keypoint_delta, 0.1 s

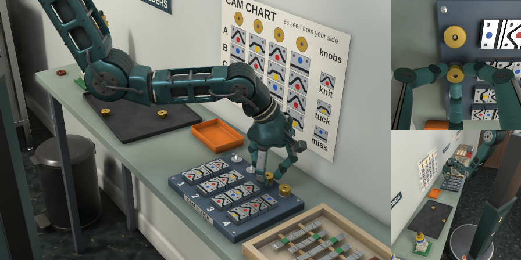R 155 680 973, 0 100 0, -100 0 -8, 25, tips 0 -22 152, 18 10 152, -17 10 151. Base. Camera 729, -1 50 87, 100 1 0

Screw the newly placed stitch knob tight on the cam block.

R500498500504501501494501500t500497500i502501499m497502499 B500500500
